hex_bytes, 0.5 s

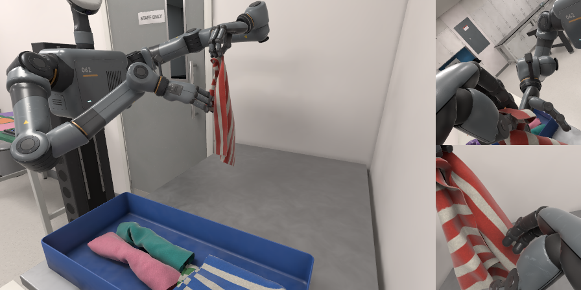R -59 127 853, 48 52 70, 83 -1 -56, 50, tips 17 14 124, 27 80 125, 6 80 125, -16 80 121. L -3 -28 885, -30 93 -22, 75 37 55, 0, tips 18 -43 121, 25 -58 124, 6 -58 124, -13 -53 121. Base. Camera 1260, 0 32 95, 100 0 0

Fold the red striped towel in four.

8127D283C7B886682F86D80083A7FF7FF7E88008007F1800800800800800800800800800800FF9800800800800800800800800800800800800800800800
